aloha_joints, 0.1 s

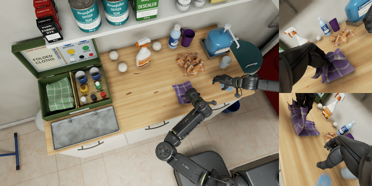R joints 96 41 -103 102 68 -44 38, 576 -84 985, 7 5 -100, 83 56 8, 52, tips 13 7 105, 17 72 105, 3 72 105, -11 73 102, -23 74 92. L joints 57 37 -59 114 26 -81 70, 574 101 988, 23 -15 -96, -97 -9 -22, 0, tips 13 -33 106, 19 -42 105, 7 -42 107, -10 -38 102, -23 -40 92. Torso joints 721. Base. Camera 270 540 2077, 35 -12 -93, -30 -95 1
[0.996, 0.646, -1.023, 1.985, 0.452, -1.417, 1.217, 0.00, 0.013, -0.033, 0.106, 0.019, -0.042, 0.105, 0.007, -0.042, 0.107, -0.010, -0.038, 0.102, -0.023, -0.040, 0.092, 1.680, 0.722, -1.798, 1.778, 1.194, -0.766, 0.663, 0.65, 0.013, 0.007, 0.105, 0.017, 0.072, 0.105, 0.003, 0.072, 0.105, -0.011, 0.073, 0.102, -0.023, 0.074, 0.092, 0.721, 0.000, 0.000, 0.000]

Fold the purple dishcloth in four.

[1.107, 0.602, -1.067, 1.803, 0.649, -1.420, 1.184, 0.01, 0.015, -0.063, 0.092, 0.016, -0.026, 0.097, 0.004, -0.032, 0.102, -0.010, -0.038, 0.102, -0.023, -0.040, 0.092, 1.680, 0.723, -1.798, 1.778, 1.196, -0.766, 0.661, 0.66, 0.013, 0.007, 0.105, 0.017, 0.071, 0.105, 0.003, 0.072, 0.105, -0.011, 0.073, 0.102, -0.023, 0.075, 0.091, 0.720, 0.000, 0.000, 0.000]
